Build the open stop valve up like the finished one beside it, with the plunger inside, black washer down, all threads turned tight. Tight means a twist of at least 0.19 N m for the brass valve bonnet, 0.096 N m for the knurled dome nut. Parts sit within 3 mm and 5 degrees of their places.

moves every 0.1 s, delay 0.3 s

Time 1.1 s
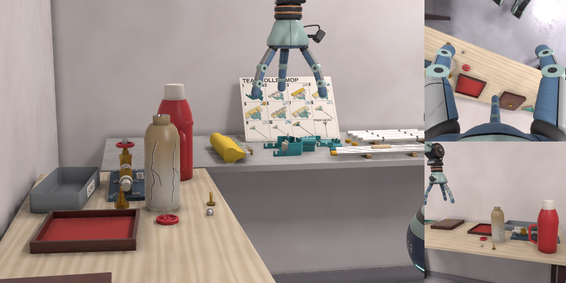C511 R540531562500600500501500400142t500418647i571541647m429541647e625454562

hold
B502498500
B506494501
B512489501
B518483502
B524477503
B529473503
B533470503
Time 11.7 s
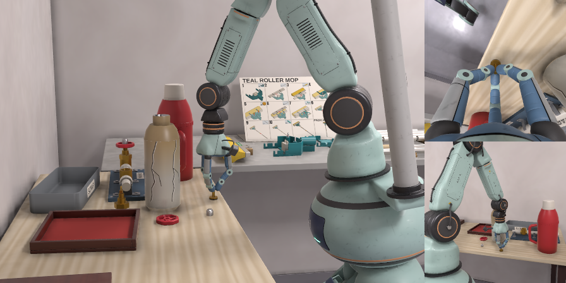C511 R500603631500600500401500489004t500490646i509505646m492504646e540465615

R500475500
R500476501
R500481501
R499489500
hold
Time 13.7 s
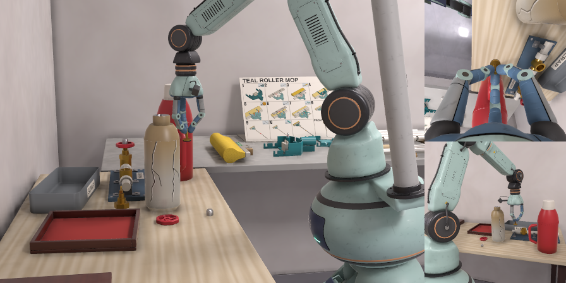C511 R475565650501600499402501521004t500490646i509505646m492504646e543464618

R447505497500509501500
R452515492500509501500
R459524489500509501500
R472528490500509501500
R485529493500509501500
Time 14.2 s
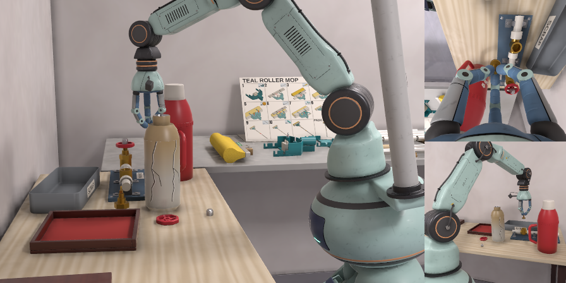C511 R448565652501600500407501537004t500490646i509505646m492504646e523479624

R494523496500508501500
R498514499500506501500
R499506500
hold
hold
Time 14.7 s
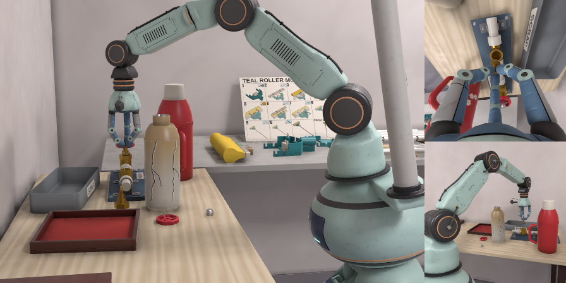C511 R437578648501600500415501552004t500490646i509505646m492504646e515487624

hold
hold
R500506500
R500512499
R500515499
R500515500
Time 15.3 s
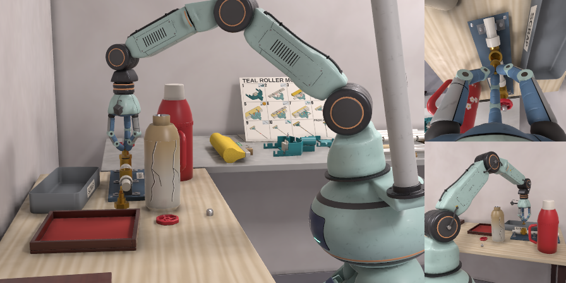C511 R437581648500600500415500553004t500490646i509505646m492504646e515487624

R500514500
R500511500
R500510500
R500510500
R500510500
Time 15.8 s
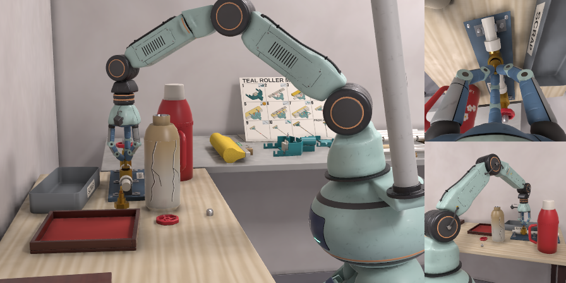C511 R437588648500600500415500553004t500490646i509505646m492504646e513490625

R500509500
R500505500
hold
hold
R500500500t500504498i495497497m505497497
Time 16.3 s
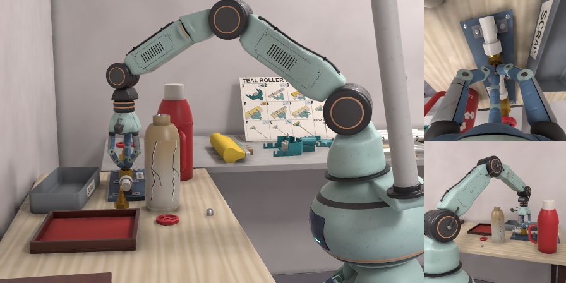C511 R437592648500600500415500553004t500490646i509505646m492504646e511492625

Rt500501499i498499499m502499499
Rt500499500i501501500m499501500
Rt500497500i503502500m497502500
Rt500495500i504503500m496502500
Rt500491500i507504500m491505500
Rt500493500i505503500m493504500
hold
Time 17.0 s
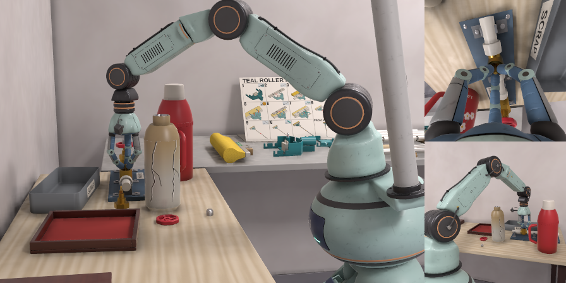C511 R437592648500600500415500553012t500486646i513507646m489506647e511492625

hold
hold
hold
R500493500t500487501i511507501m489507500
R499486499i512507501
R495479495
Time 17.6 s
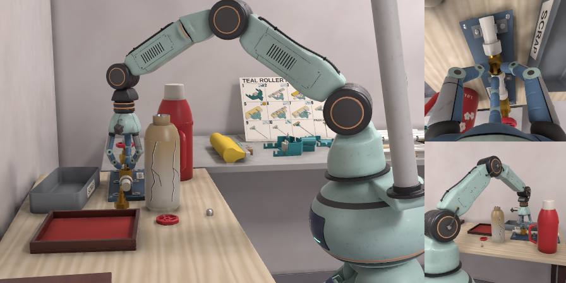C511 R437592648500600500415500553024t500480646i517510646m482510647e511492625

R489476488501500499500
R481479475501500498500
R476486463
R480492455500500498500
R489497451
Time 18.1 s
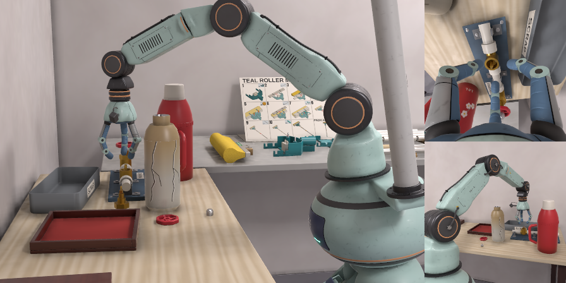C511 R432582642501600500415501553050t500467647i529517647m472516647e511491622

R500501450500500499500
R511503453500500499500
R521508458500500499500
R527512464500500499500
R525517473500500498500
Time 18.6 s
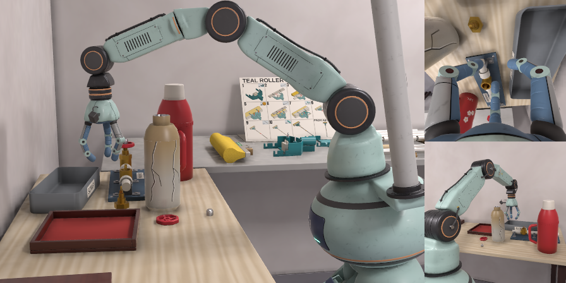C511 R429580616504600501415503553050t500467647i529517647m472517647e509492611

R518518484
R511516493
R505511498500500499500
R501506500
R500502500
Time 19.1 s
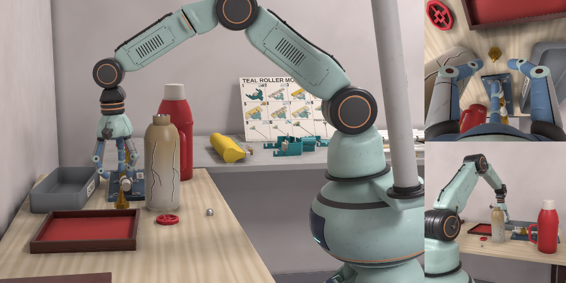C511 R440589604506600502415504553050t500467647i529517647m472517647e513486605

hold
R500500500
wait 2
R500505500
R500511500
R500516500
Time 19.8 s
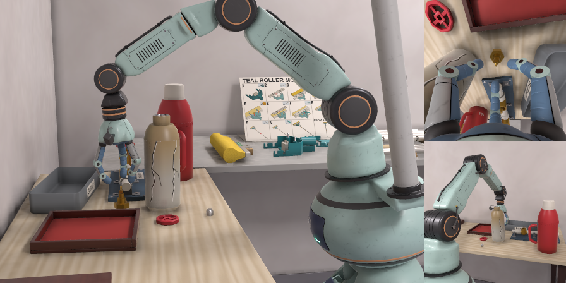C511 R440590604506600502415505553050t500467647i529517647m472517647e513487605

R500520500
R500522500500501500500
R500522500
R500519500
R500515500
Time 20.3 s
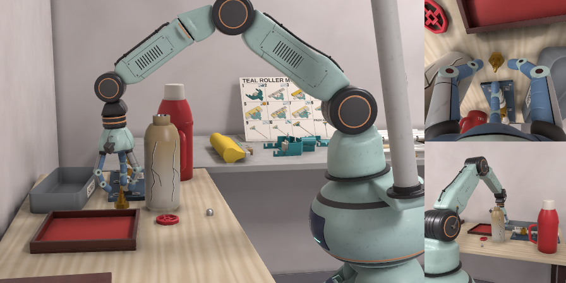C511 R440598604507600502416505553050t500467647i529517647m472517647e510491605

R500511500
R501509500
R500505500
hold
hold
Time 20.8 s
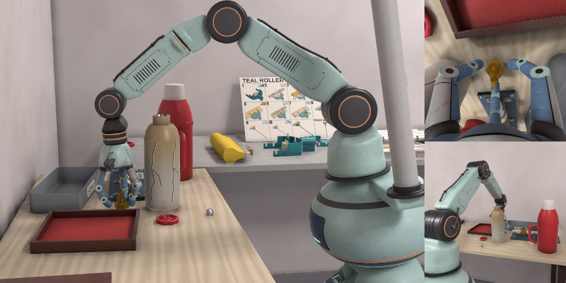C511 R440607604507600502416505554050t500467647i529517647m472517647e507495605

hold
Rt500506500i495497500m504497500
hold
Rt500506500i495497500m504497500
Rt500506500i495497500m505498500
Rt500506500i495497500m505498500
Rt500506500i495497500m505498500
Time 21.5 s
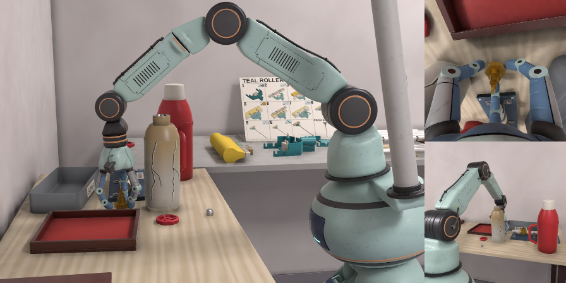C511 R440607604507600502416505554040t500473647i524514647m475514647e507495605

Rt500501499i494497499m504497500
Rt500503499i497498499m501499500
Rt500511496i488492494m511493495
Rt500520491i479487487m521489488
Rt500524488i473483482m527485483
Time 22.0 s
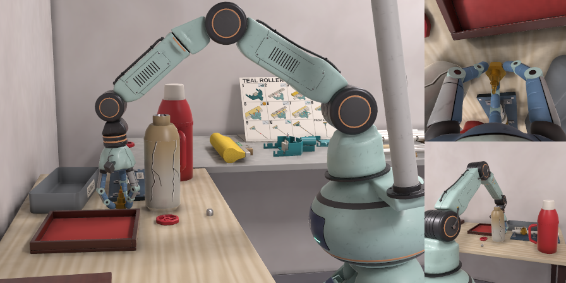C511 R440607604507600502416505554031t500477647i520512648m479512647e507495605

hold
R500498500t500522489
R500495500
R500489500
R500483500t500516493i480487489m519489490
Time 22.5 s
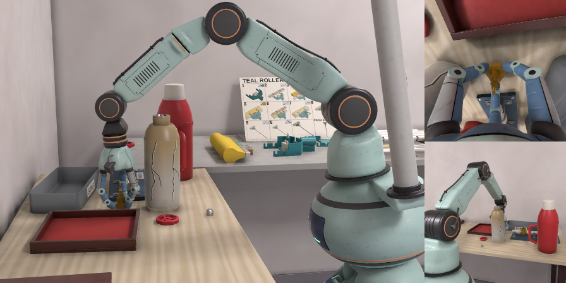C511 R440607604507600502416505554028t500479647i519512647m481512646e507495605

R500478500i481488489m518489490
R500475500t500518491i478486487m521488488
R500475500t500520490i476485485m523486486
R500481500t500522489i473484483m526485484
R500489500
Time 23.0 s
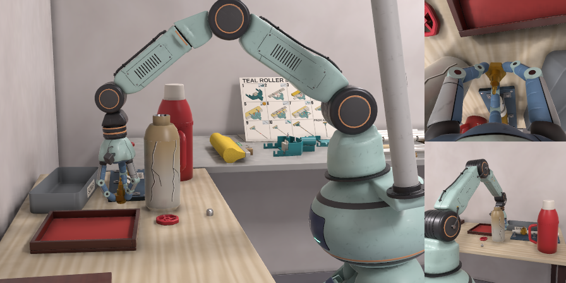C511 R440598604506600502416505554028t500479647i519512647m481512646e510490605

R500496500
hold
hold
R498494501500499500500
R495488503500497501500
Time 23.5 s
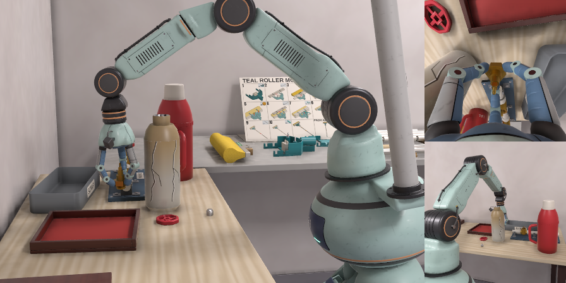C511 R440592604507600502416505554028t500479647i519512647m481512646e512488605

R489484509499497501500
R482481516499497501500
R477481525500496501500
R475482533500496501500
R480484539499497501500
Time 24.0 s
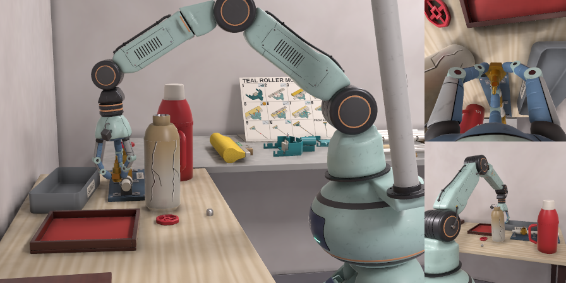C511 R434585609505600501413504549028t500479647i519512647m481512646e512489607

R487487543499497501500
R498490546500497502500
R507492547500497502500
R516496542500496501500
R521503538500496501500
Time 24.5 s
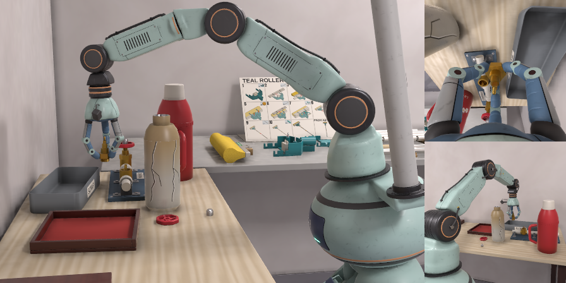C511 R427578632503600500410502544028t500479647i519512647m481512646e508494617

R520509527500497501500
R516513517500497501500i474483483
R510513508501497501500
R505511503
R501506501500499500500
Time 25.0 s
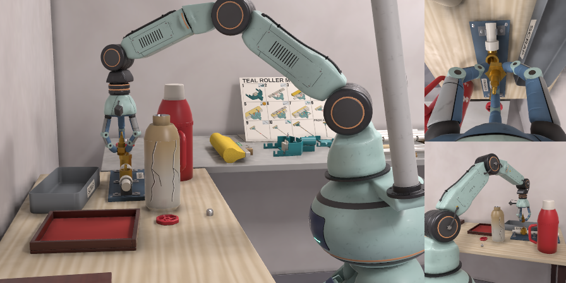C511 R436581647501600500408501538028t500479647i519512647m481512646e514488624

hold
hold
hold
hold
R500503500
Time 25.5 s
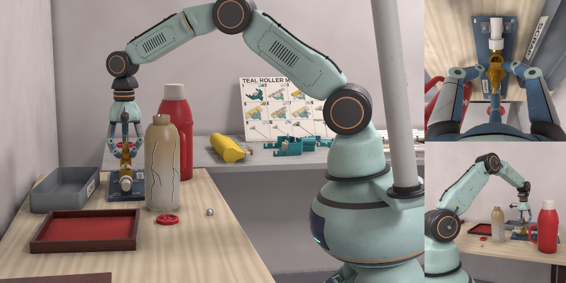C511 R437584648500600500407500536028t500479647i519511647m481512646e514488624

R500507500
R500509500500501500500
R500509500
R500509500
R500509500
R501509500
R501508500
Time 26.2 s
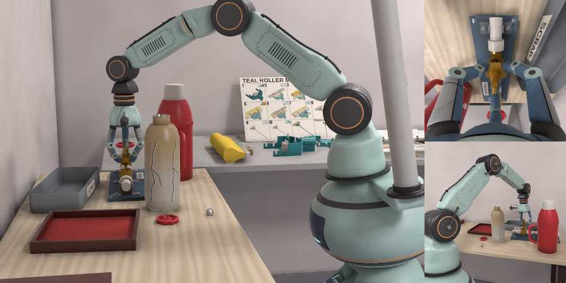C511 R437588648500600500407500537028t500479647i519511647m481512646e512490625

R500505500
hold
hold
R500501500500523500500
R500501500500546500500
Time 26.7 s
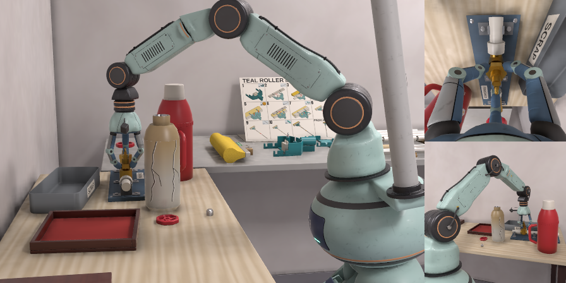C511 R437591648500600500407500537028t500480646i520512647m481512646e512491625

R499501500500554501500i472484482m524483484
R499501500500555501500
R499501500500556501500
R499501500500556500500
R499501501501556500500
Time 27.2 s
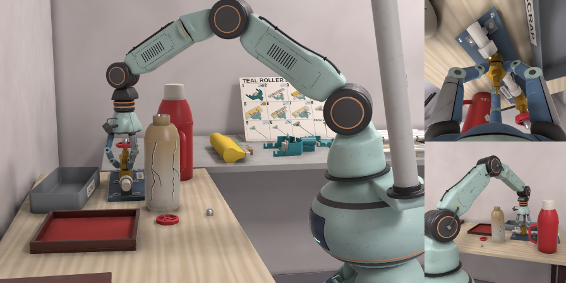C511 R437591647500600500456500590027t500480646i520512647m482512646e512491625

R499501501501556500500
R500501501501555501500
R500501501500555501500
R500501502500555500500
R501500502501555500500
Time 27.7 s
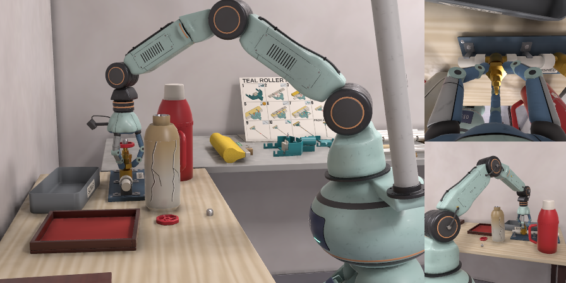C511 R436592647500600500564500577027t500480646i520512647m482512646e511491625

R501500501501554500500
R501500501500551500500
R501500501500532499500
hold
hold
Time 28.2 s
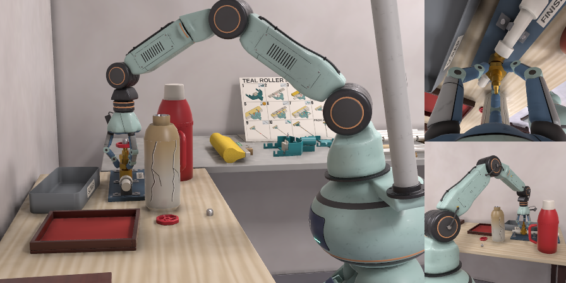C511 R436592648499600499600501491028t500480646i520512647m481512646e512491625

hold
Rt500511495i485492493m513491494
Rt500501500i499500500m501500500
Rt500498500i502501500m498501500
R501501500t500496500i503502500m497502500
Rt500492499i506504499m493504499
R501501500500500500500t500491499i505503499m493504500
R500500500t500495500m496501501
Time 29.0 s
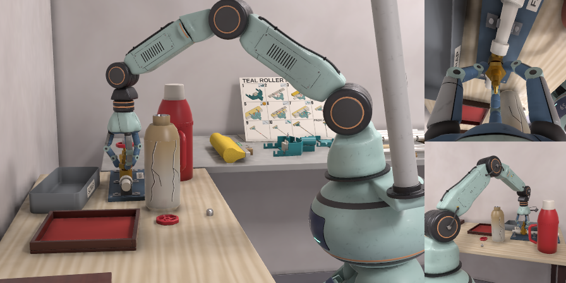C511 R436592648500600500599500487035t500475647i522513647m478513646e511492625

Rm499500501
R500499500500488500500
R500500500500467500500
R500500500500452500500
R500500500500447500500
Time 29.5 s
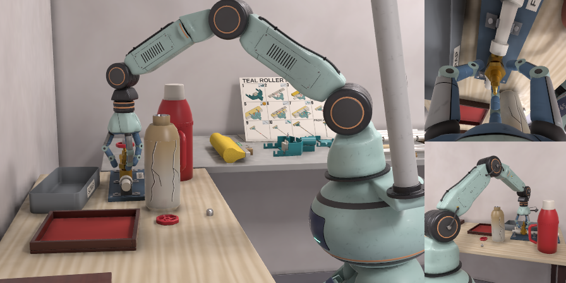C511 R437592648500600500600500494046t500469646i527516646m473516647e511491625

R500499500500447500500
R500500500500447500500
R500500500500447500500
R500500500500447500500
R500500500500447500500
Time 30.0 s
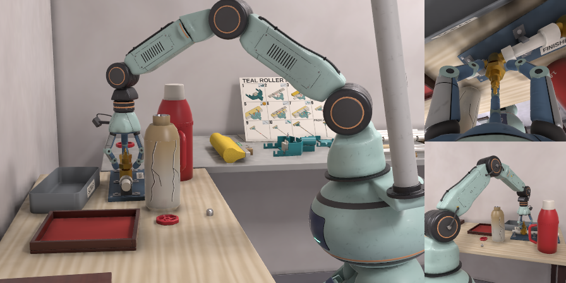C511 R437592648500600500554500584046t500469647i527516646m474516647e511491625

R500500500500447500500
R500500500500447500500
R500500500500446499500
R500499500500446499500
R500500500500446500500
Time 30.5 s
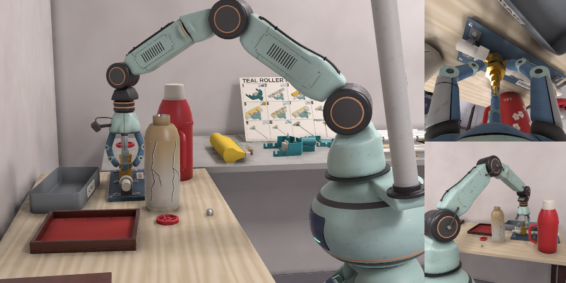C511 R437592648500600500468500595046t500469647i527516646m474516647e512491625

R500500500499447500500
R500500500500447500500
R500500501500447500500
R500500500500446500500
R500500500500446499500
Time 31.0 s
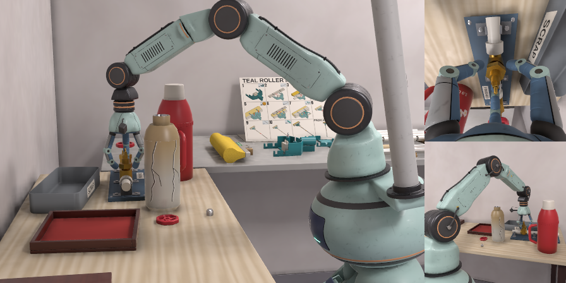C511 R437592648500600500403500523046t500469647i527516646m474516647e512491625

R500500500500448499500
R500500500500447500500
R500500500500446500500
R500499500500446500500
R500500500500447500500
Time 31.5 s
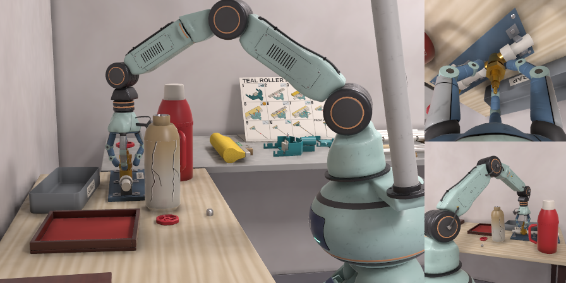C511 R437592648500600500436500423046t500469647i527516646m474516647e511491625

R500500500500448500500
R500500500500447500500
R500500500500459500500
R500500500500480500500
R500500500500495500500
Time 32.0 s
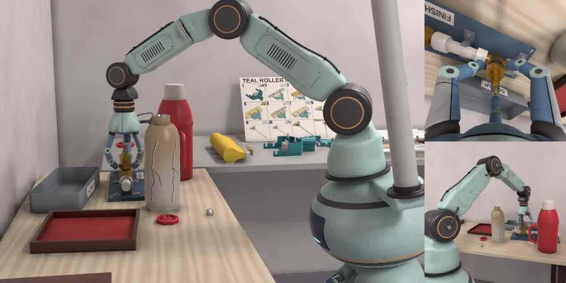C511 R437591648500600500521500402046t500469647i527516646m474516647e512491625

hold
hold
Rt500505500i497498500m505497500
hold
Rt500505500i497498500m505497500
Rt500505500i496498500m505497500
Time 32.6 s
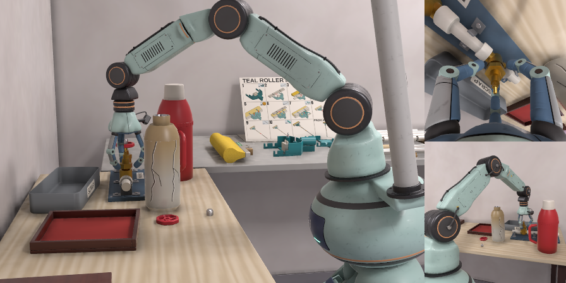C511 R437591648500600500538500408041t500472647i526515646m476514647e512491625

Rt500505500i496498500m505497500
Rt500505500m501499499
R500500500t500499500i496498500m500500499
Ri496498500
Rt500505498i496497499m506496498
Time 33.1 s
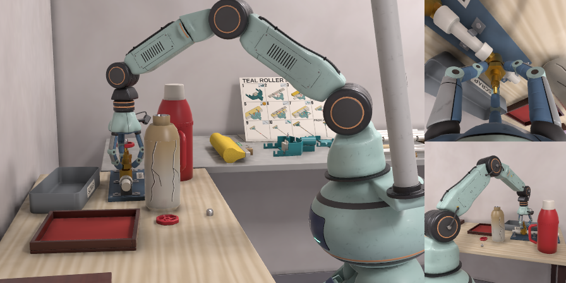C511 R437591648500600500538500408032t500477647i521512646m479513647e512491625

Rt500514495i487492493m516491493
Rt500518492i482489489m521488489
Rt500517493
R500499500500512500500t500516493i482490490
R500499500500533500500
R500499500500548500500m519488490
R500499500500554500500t500517493i481489490m520487489
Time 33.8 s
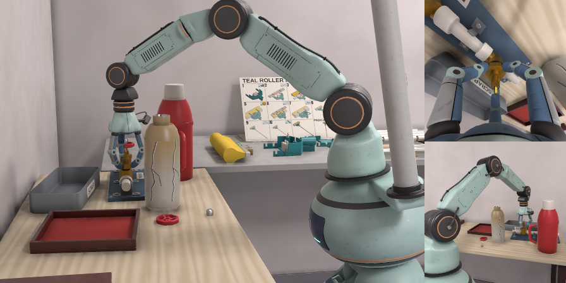C511 R437592648500600500525500403028t500478646i519511646m481512646e511491625

R500499500500554500500t500519492i478488488m523486487
R500499500500553500500t500521490i476487486m525484485
R500499500500554500500t500522489i475486484m526484484
R500499500500554500500
R500499500500553500500i474486484
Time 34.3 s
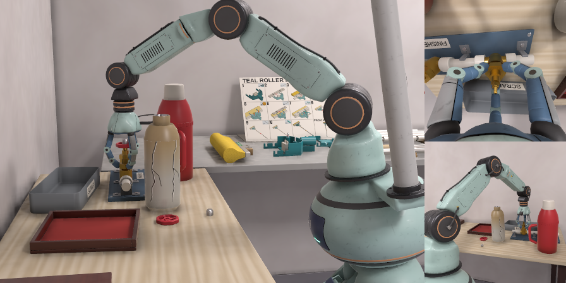C511 R437592648500600500432500426028t500479646i519511646m481512646e511491625

R500499500500553500500
R500499500500553501500
R500499500500554501500
R500499500500554500500
R499499500500553500500
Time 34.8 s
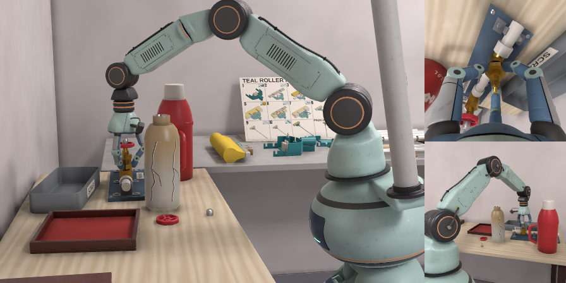C511 R437592648500600500402500518028t500479646i519511646m482512646e511491625

R500499500500554500500
R500499501500554500500
R500500501501553500500
R500499501501553500500i474488485
R500499501500554501500
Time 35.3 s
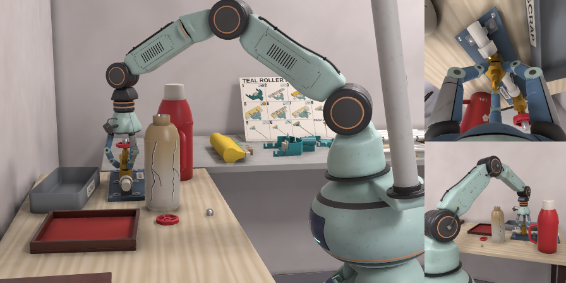C511 R437592648500600499453501589028t500479647i519511646m482512646e511492625

R500500501500555501500
R500499501501553500500
R500499501501554500500
R501500501500554500500
R501499501500553500500
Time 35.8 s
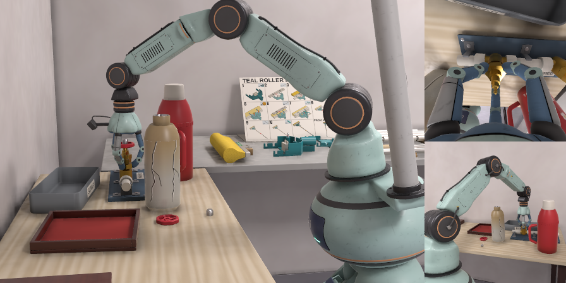C511 R436592648500600500550500587028t500479647i519511646m481512646e511492625

R501499500500553500500
R501499500500554500500
R501499500500541500500
R501499500501519500500
hold
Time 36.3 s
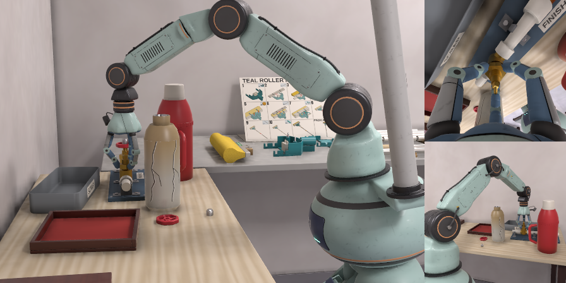C511 R436592648500600500600500504028t500479646i519511646m481512646e512491625

R501499500500500499500
hold
R501499500500500500500
hold
hold
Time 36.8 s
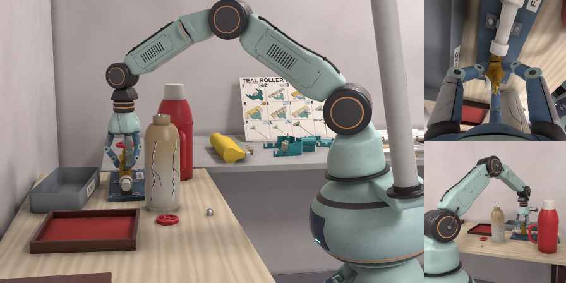C511 R436592648500600500599500487028t500479646i519512646m481512646e511492625

Rt500511495i486493494m514491493
Rt500499500i499500500m501500500
Rt500498500i502501500m498501500
Rt500497500i503502500m497502500
R500500500t500493500i506504500m494504500
Rt500492499i506503500m494503500
Rt500495500i504502500m496502500
Rt500499500
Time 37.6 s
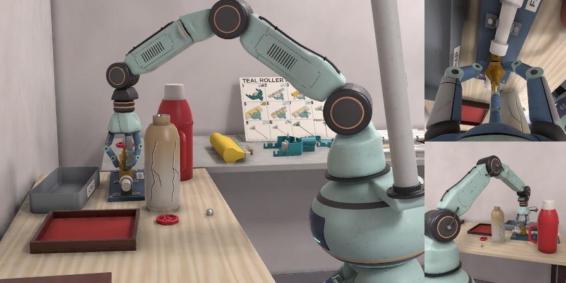C511 R437592648500600500599500486040t500472647i524514646m476515647e512491625

R500500500500488500500
R500500500500466500500m500499500
R500500500500452500500
R500500500500448500500
R500500500500448500500
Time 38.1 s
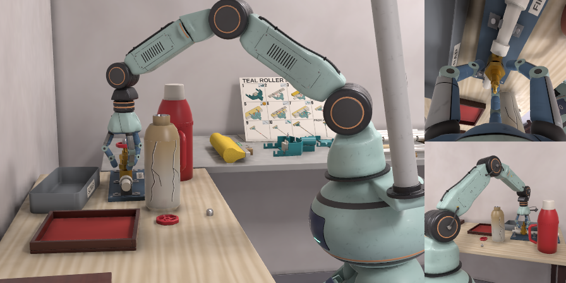C511 R437592648500600500598500520045t500469647i526515646m473515647e512491625

R500500500500447499500
R500500500500446499500
R500500500499447500500
R500500500499446500500
R500500500500447500500
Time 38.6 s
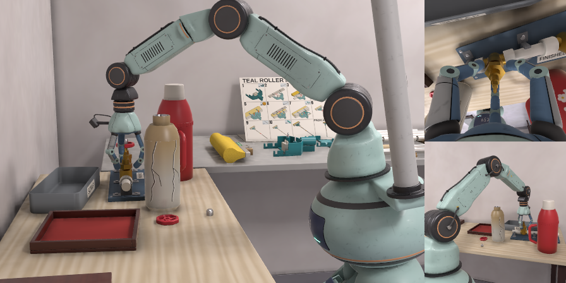C511 R437592648500600500546500589045t500469647i526515646m473515647e511492625

R500500500500446500500
R500500500500447500500
R500500500500447500500
R500500500500446500500
R500500500500447500500
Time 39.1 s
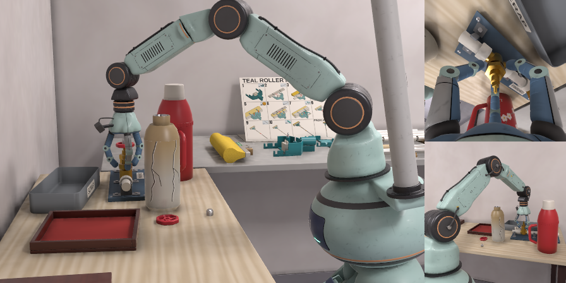C511 R437592648500600500450500586045t500469647i526515646m473515647e512491625

R500500500500446500500
R500500500500447499500
R500500500500447499500
R500500500500446500500
R500500500500446500500
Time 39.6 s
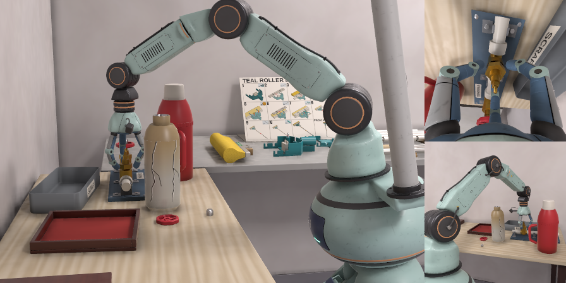C511 R437592648500600500400500493045t500469647i526515646m473515647e511491625

R500500500500447500500
R500500500500447500500
R500500500500447500500
R500500500500447500500
R500500500500447500500
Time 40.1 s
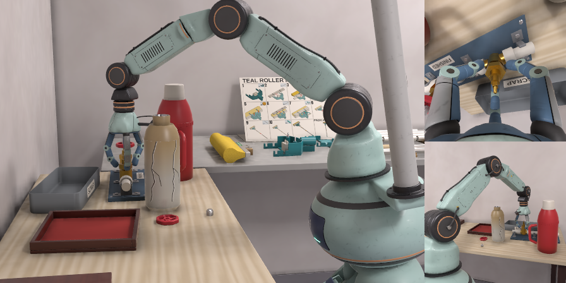C511 R437592648500600500453500412045t500469647i526515646m473515647e512491625

R500500500500446500500
R500500500500458500500
R500500500500481500500
hold
hold
